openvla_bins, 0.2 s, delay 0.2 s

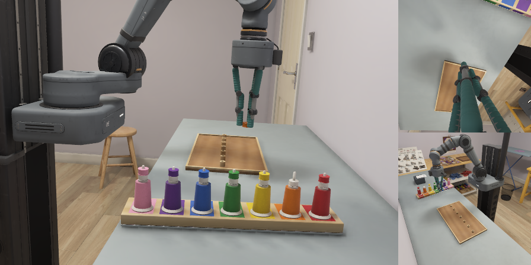R 121 -29 948, -5 97 22, -56 15 -81, 18. Base. Camera 335, 5 -97 -22

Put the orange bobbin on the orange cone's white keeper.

138 136 91 126 149 133 26 128 128 128
